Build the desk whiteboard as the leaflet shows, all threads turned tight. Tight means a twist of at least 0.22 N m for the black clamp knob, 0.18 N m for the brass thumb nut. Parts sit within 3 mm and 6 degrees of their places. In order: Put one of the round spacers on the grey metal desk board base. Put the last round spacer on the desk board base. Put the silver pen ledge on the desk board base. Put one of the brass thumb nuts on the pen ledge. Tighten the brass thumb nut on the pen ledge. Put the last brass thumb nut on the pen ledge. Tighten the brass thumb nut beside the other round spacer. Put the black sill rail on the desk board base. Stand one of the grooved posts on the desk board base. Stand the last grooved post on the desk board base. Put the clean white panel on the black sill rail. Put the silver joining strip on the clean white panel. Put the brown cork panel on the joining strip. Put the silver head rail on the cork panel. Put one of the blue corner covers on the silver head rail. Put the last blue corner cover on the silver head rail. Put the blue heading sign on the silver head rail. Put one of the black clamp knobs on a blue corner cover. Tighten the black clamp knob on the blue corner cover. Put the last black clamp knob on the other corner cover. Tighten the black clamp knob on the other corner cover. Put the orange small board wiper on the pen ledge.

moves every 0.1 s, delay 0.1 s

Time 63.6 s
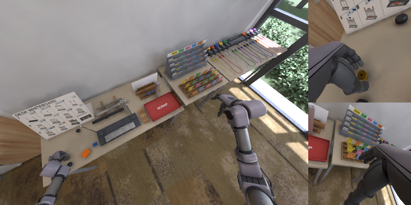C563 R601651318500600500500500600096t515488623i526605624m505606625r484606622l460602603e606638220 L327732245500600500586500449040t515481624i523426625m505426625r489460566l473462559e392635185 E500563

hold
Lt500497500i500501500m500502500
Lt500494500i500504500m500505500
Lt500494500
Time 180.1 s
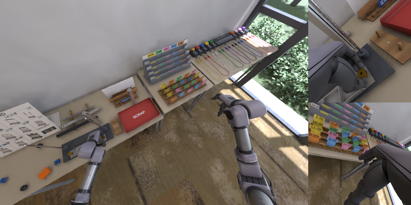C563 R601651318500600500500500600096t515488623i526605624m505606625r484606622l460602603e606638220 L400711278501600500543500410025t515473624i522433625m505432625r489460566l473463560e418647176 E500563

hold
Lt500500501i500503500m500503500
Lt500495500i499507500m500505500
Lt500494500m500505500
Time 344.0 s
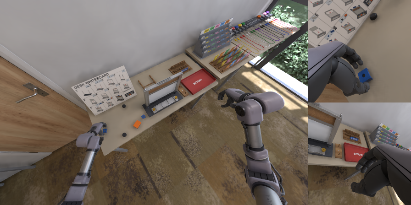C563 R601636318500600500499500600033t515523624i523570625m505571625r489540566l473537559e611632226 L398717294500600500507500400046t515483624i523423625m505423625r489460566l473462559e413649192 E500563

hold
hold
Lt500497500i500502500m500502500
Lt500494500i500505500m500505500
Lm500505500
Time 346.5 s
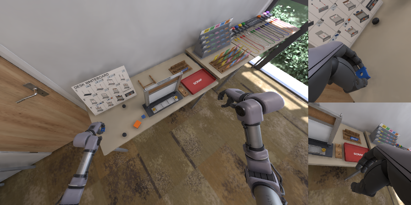C563 R601636318500600500499500600033t515523624i523570625m505571625r489540566l473537559e611632226 L398710294500600500507500400024t514473624i522434625m505435625r488459557l473461553e410647190 E500563

hold
hold
B501498500
B506491500
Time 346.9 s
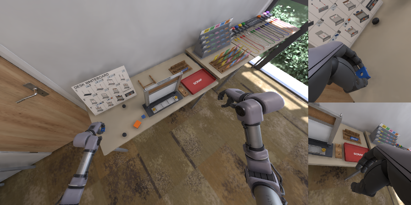C563 R601636318500600500499500600033t515523624i523570625m505571625r489540566l473537559e611632226 L398710294500600500507500400024t515473624i522434625m505435625r488458556l472461551e410647190 E500563

B512481501
B518470501
B523462501
B526455501
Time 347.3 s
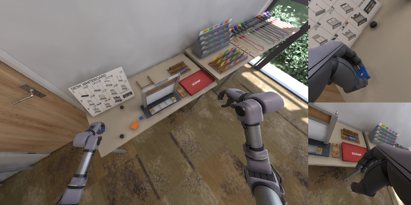C563 R600636318500600500500500600033t515523624i523570625m505571625r489540566l473537559e611632226 L397710293500600500507500400024t515473624i522434625m505435625r488458556l472461551e410647190 E500563

B530450501
B533446501
B533446501
B532446501
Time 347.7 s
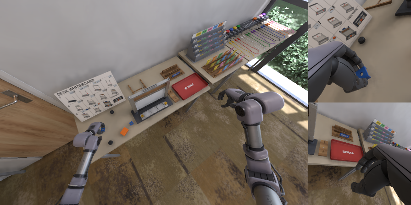C563 R601636318500600500499500600033t515523624i523570625m505571625r489540566l473537559e611632226 L398710294500600500507500400024t515473624i522434625m505435625r488458556l472461551e410647190 E500563

B531448502
B528453501
B524459501
B520467501
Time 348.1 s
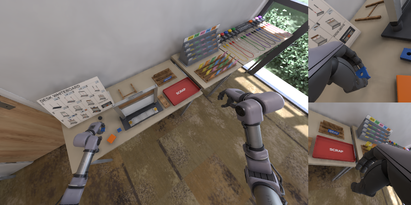C563 R601636318500600500499500600033t515523624i523570625m505571625r489540566l473537559e613632227 L398710294500600500507500400024t515473624i522434625m505435625r488458556l472461551e412647191 E500563

B515475501
B509485500
hold
hold
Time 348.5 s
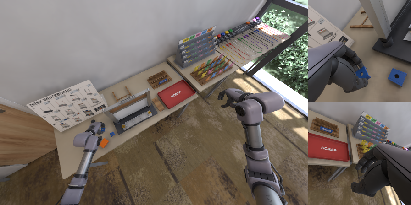C563 R601636318500600500499500600033t515523624i523570625m505571625r489540566l473537559e611632226 L398710294500600500507500400024t515473624i522434625m505435625r488458556l472461551e410647190 E500563

hold
hold
hold
hold
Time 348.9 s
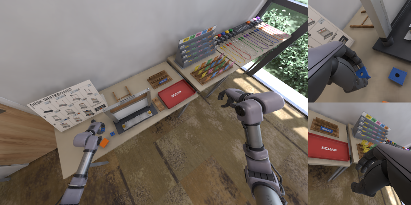C563 R601636318500600500499500600033t515523624i523570625m505571625r489540566l473537559e611632226 L398710294500600500507500400024t515473624i522434625m505435625r488458556l472461551e410647190 E500563

hold
L501493500
L502484501500499500500
L503470501500498500500
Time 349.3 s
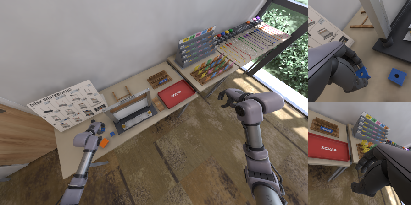C563 R601636318500600500499500600033t515523624i523570625m505571625r489540566l473537559e611632226 L398709294500600500507500400024t515473624i522434625m505435625r488458556l472461551e409647190 E500563

L503459502500497500500
L500453502500495500500
L498451503500494500500
L496451503500494500500
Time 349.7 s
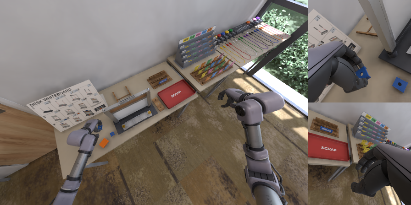C563 R601636318500600500499500600033t515523624i523570625m505571625r489540566l473537559e611632226 L399692294500600501512501401024t515473624i522434625m505435625r488458556l472461551e403643188 E500563

L496450503500494500500
L497450504499493500500
L501452506499493499500
L509453509500492500500
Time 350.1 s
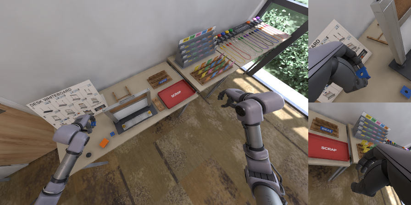C563 R601636318500600500499500600033t515523624i523570625m505571625r489540566l473537559e611632226 L397667296499600500523500403024t515473624i522434625m505435625r488458556l472461551e388634193 E500563

L517455512500491500500
L526462515500491500500
L533468518500491500500
L538473519499492500500
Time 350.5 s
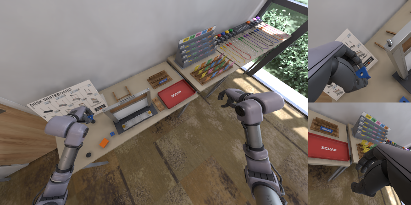C563 R600636318500600500499500600033t515523624i523570625m505571625r489540566l473537559e611632226 L403651300499600501535501406024t515473624i522434625m505435625r488458556l472461551e401643207 E500563

L540476519499492501500
L534481516499493501500
L527488511499495501500
L516498507
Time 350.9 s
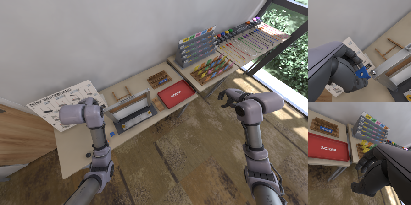C563 R601636318500600500500500600033t515523624i523570625m505571625r489540566l473537559e611632226 L419640308500600501546501411024t515473624i522434625m505435625r488458556l472461551e441650232 E500563

L507506503499499500500
L502506501
hold
hold
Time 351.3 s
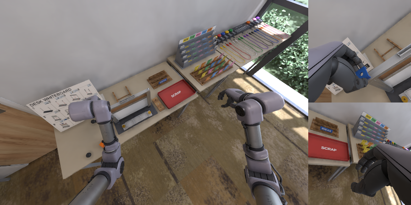C563 R601636318500600500499500600033t515523624i523570625m505571625r489540566l473537559e611632226 L423640310499600500549500413024t515473624i522434625m505435625r488458556l472461551e451649235 E500563

hold
hold
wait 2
L499500500
hold
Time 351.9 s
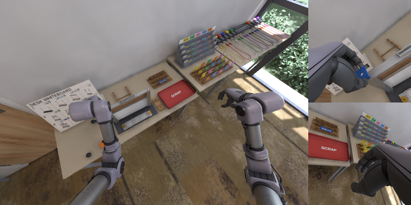C563 R601636318500600500499500600033t515523624i523570625m505571625r489540566l473537559e611632226 L423640310499600500549500413024t515473624i522434625m505435625r488458556l472461551e450649235 E500563

hold
hold
L500503499
L500506499
L500509500
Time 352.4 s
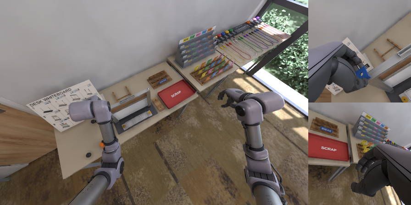C563 R601636318500600500499500600033t515523624i523570625m505571625r489540566l473537559e611632226 L423641310499600500549500413024t515473624i522434625m505435625r488458556l472461551e450649234 E500563

L500509500
L500509500
L500510499
L500509499501501499500
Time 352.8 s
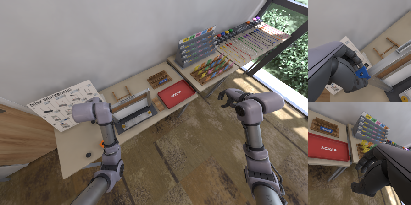C563 R601636318500600500499500600033t515523624i523570625m505571625r489540566l473537559e611632226 L423645310499600500549500413024t515473624i522434625m505435625r488458556l472461551e450651231 E500563

L500507500
L500505499500500500500
Lt502472490r500499499l500499500
hold
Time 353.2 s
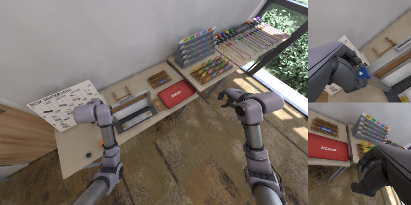C563 R601636318500600500499500600033t515523624i523570625m505571625r489540566l473537559e611632226 L423647310500600501548501412024t515473624i522434625m505435625r488458556l472461551e449651229 E500563

hold
Lt501485496i499508498m500507497
Lt501500500i500501500m500501500r500501501l500501500
Lt501501500i500499500m500499500
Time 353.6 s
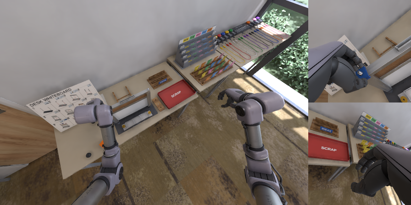C563 R601636318500600500499500600033t515523624i523570625m505571625r489540566l473537559e611632226 L423647310500600501548501412025t514473624i522434625m505434626r488457556l472460551e450652229 E500563

L500501500
Lt500501500i500499500
Lm500499500
Lt500505500i500495500m500495500
Lt500507500i501492500m500491500r500501504l500501504
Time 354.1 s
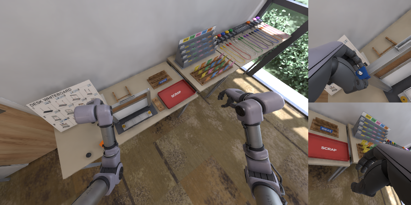C563 R601636318500600500499500600033t515523624i523570625m505571625r489540566l473537559e611632226 L423648310500600501548501412029t515476624i522432626m505432626r488458556l472461551e450652229 E500563

Lt500505500i501494500m500493500r500501505
Lm500497500r500501505l500501505
Lr500501505l500501505
Lr500501504
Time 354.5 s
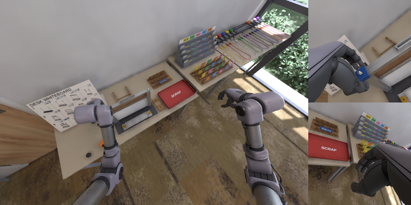C563 R601636318500600500499500600033t515523624i523570625m505571625r489540566l473537559e611632226 L423648310500600501548501412042t515481624i523425626m505424626r489459561l473462555e449652229 E500563

L500496500r500501503
L500489500r500500502l500500501
L496485500500502500500i500499500
L489487499500506500500
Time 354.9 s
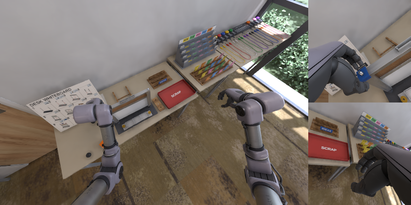C563 R601636318500600500499500600033t515523624i523570625m505571625r489540566l473537559e611632226 L423646310500600501548501412042t515482624i523425626m505425626r489460565l473462559e450651230 E500563

L478495499500510500500
L469507499500513500500
L464514498500516500500
L462518497500518500500
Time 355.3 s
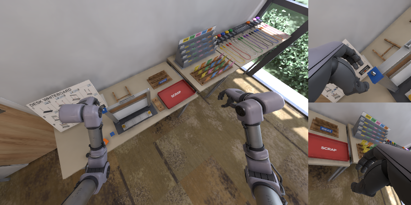C563 R601636318500600500499500600033t515523624i523570625m505571625r489540566l473537559e611632226 L415644310499600501536501407042t515482624i523424626m505425626r489460566l473462559e429650227 E500563

L463518497500518500500
L465518497500518499500
L468520497500518499500
L472521495501518499500
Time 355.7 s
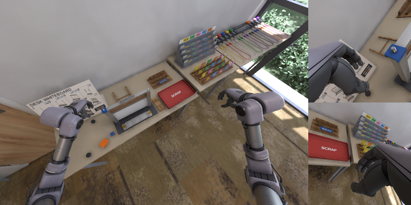C563 R601636318500600500499500600033t515523624i523570625m505571625r489540566l473537559e611632226 L397652308499600499506500400042t515482624i523424626m505425626r489460566l473462559e382628206 E500563

L479523494501517499500
L484524493501517499500
L491527492500517499500
L497529489500517499500
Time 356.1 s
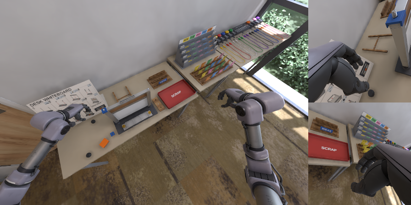C563 R601636318500600500499500600033t515523624i523570625m505571625r489540566l473537559e611632226 L389661306499600500482500402042t515482624i523424626m505425626r489460566l473462559e372615201 E500563

L505532487500518500500
L513533485500518500500
L521535484500517500500
L526538482500518500500
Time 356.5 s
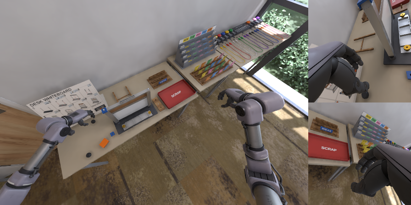C563 R600636318500600500499500600033t515523624i523570625m505571625r489540566l473537559e611632226 L391675300500600500457500410042t515482624i523424626m505425626r489460566l473462559e374618198 E500563

L528538481500518500500
L528537482500517500500
L528538482500517500500
L527536483500517500500
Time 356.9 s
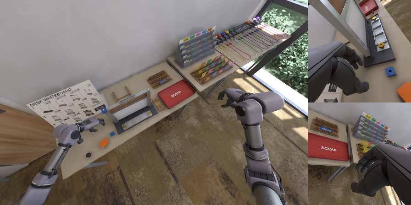C563 R600636318500600500499500600033t515523624i523570625m505571625r489540566l473537559e611632226 L403692292500600500434500425042t515482624i523424626m505425626r489460566l473462559e386632195 E500563

L523530486500514500500
L516521490499510500500
L508512494499506500500
L503504498500502500500
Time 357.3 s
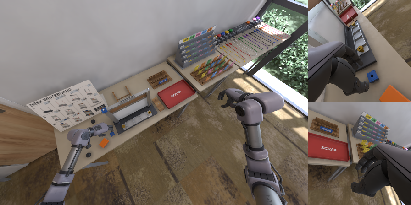C563 R601636318500600500499500600033t515523624i523570625m505571625r489540566l473537559e611632226 L413705286500600500420500440042t515482624i523424626m505425626r489460566l473462559e398641195 E500563

hold
hold
L500506500
L500513500
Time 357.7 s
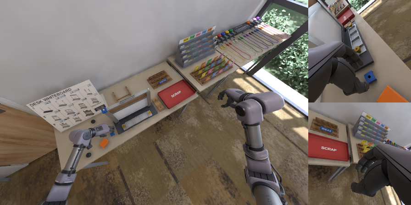C563 R601636318500600500499500600033t515523624i523570625m505571625r489540566l473537559e611632226 L413706285500600500419500442042t515482624i523424626m505425626r489460566l473462559e399642195 E500563

L501519501
L500521501
L500517501
L500513500
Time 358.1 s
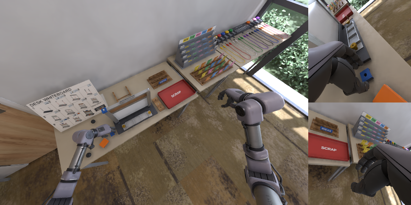C563 R601636318500600500499500600033t515523624i523570625m505571625r489540566l473537559e611632226 L413715286500600500419500442042t515482624i523424626m505425626r489460566l473462559e404645197 E500563

L500509500
L500506500
L499503500
hold
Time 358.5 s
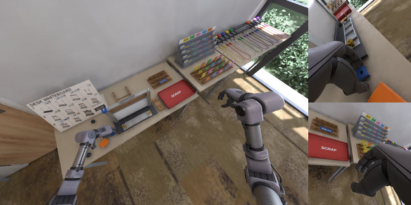C563 R601636318500600500499500600033t515523624i523570625m505571625r489540566l473537559e611632226 L414718286500600500419500442042t515482624i523424626m505425626r489460566l473462559e405646198 E500563

L500500500
Lt500498500i500503500m500503500
Lt500495500i499506500m500506500
Lt500495500i499506500m500506500
Lt500495500i499506500m500506500
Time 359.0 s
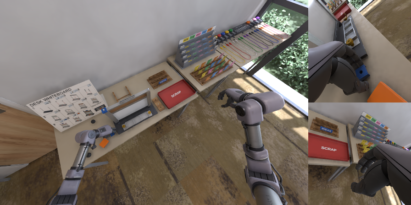C563 R601636318500600500499500600033t515523624i523570625m505571625r489540566l473537559e611632226 L413718286500600500419500442038t515480624i523427626m505428626r489460566l473462559e405646198 E500563

Lt500496500i499506500m500506500
Lt500496500i499507500m500506500
Lt500501500i499507499m500507499
Lt501489497i500505498m500505497r500500499l500500499
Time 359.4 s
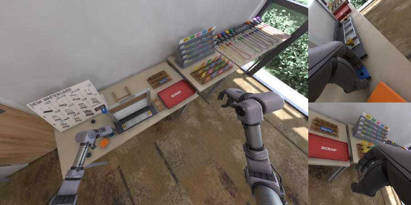C563 R601636318500600500499500600033t515523624i523570625m505571625r489540566l473537559e611632226 L413718286500600500419500442027t515476625i522434626m505434626r489460566l473462559e405646198 E500563

Lt502477494i499509497m500508496r500500497l500500498
Lt503467489i499511496m500510495l500500497
Lt503470490i499513496m500512495r500500497
L500497500i499515495m500514494r500500497l500500498
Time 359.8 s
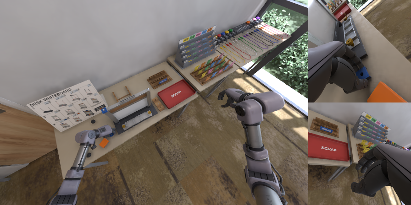C563 R601636318500600500499500600033t515523624i523570625m505571625r489540566l473537559e611632226 L413718286500600500419500442024t515474624i522435625m505436625r489460564l473462557e405646198 E500563

L500493500l500500498
L500487500r500500497l500500498
L500482500
L500484500r500499497l500499498
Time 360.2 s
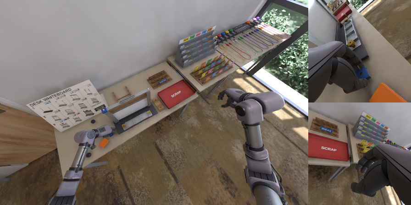C563 R601636318500600500499500600033t515523624i523570625m505571625r489540566l473537559e611632226 L414715286500600500419500441024t514474624i522435625m505435625r489460560l473462555e404645197 E500563

L500488500
L500493500
Lt504471490r500499498l500499498
hold
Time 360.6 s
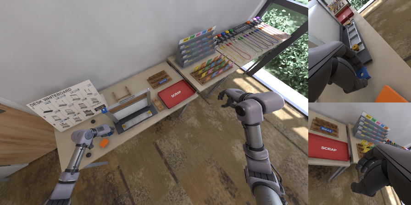C563 R601636318500600500499500600033t515523624i523570625m505571625r489540566l473537559e611632226 L414710286500600500419500441024t514474624i522435625m505435625r488459558l473462553e401643196 E500563

hold
L496495502500498500500
L491487504500495500500
L484476507500490500500
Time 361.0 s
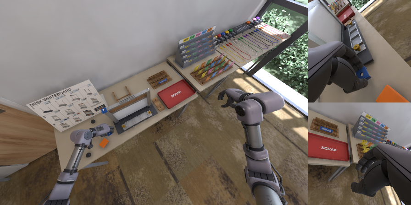C563 R601636318500600500499500600033t515523624i523570625m505571625r489540566l473537559e611632226 L412708286500600500420500440024t514474624i522435625m505435625r488458556l472461551e400643195 E500563

L479467510500486500500
L479463512500485500500
L481460514500484500500
L483459516500483500500
